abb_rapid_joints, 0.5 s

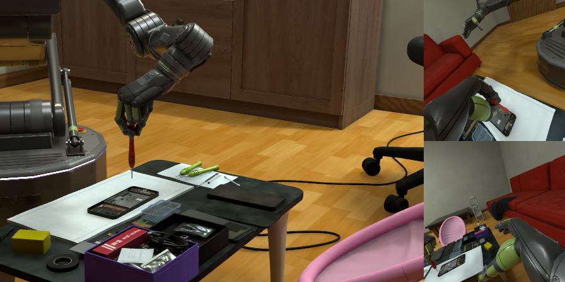R joints 30 38 -24 82 101 -42 1, 580 -169 519, 6 86 -50, 97 6 22, 96, tips 15 -12 123, 21 106 124, 4 106 125, -13 107 122, -28 104 102. L joints 45 22 -8 53 63 -102 -76, 526 263 416, -16 -8 -98, -19 98 -5, 0, tips 14 -40 124, 23 -56 126, 6 -53 125, -10 -43 56, -22 -42 51. Torso joints 14. Camera 1878 70 796, -93 25 -28, 25 97 2
T_ROB_R: MoveAbsJ [29.5,37.8,-24.5,81.8,100.9,-41.6,0.7], vmax, fine, tool0;
T_ROB_R: g_MoveTo 96.0;
T_ROB_R: Set_thumb [14.9,-12.0,123.1];
T_ROB_R: Set_index [21.1,105.6,124.2];
T_ROB_R: Set_middle [3.9,106.3,125.3];
T_ROB_R: Set_ring [-12.5,106.7,121.6];
T_ROB_R: Set_little [-28.2,104.3,102.2];
T_ROB_L: MoveAbsJ [45.2,22.5,-7.8,52.7,62.8,-101.8,-76.4], vmax, fine, tool0;
T_ROB_L: g_MoveTo 0.1;
T_ROB_L: Set_thumb [14.0,-39.6,124.4];
T_ROB_L: Set_index [23.4,-56.1,125.6];
T_ROB_L: Set_middle [5.6,-53.1,125.0];
T_ROB_L: Set_ring [-9.9,-42.7,55.6];
T_ROB_L: Set_little [-22.0,-41.7,51.0];
Set_torso [14.1];

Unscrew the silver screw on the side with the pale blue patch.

T_ROB_L: MoveAbsJ [44.7,22.8,-7.4,52.0,63.7,-101.8,-79.3], vmax, fine, tool0;
T_ROB_L: g_MoveTo 0.0;
T_ROB_L: Set_thumb [16.6,-49.7,121.3];
T_ROB_L: Set_index [21.6,-47.7,122.6];
T_ROB_L: Set_middle [5.7,-52.0,124.8];
T_ROB_L: Set_ring [-9.9,-42.8,55.3];
T_ROB_L: Set_little [-21.6,-41.8,51.1];
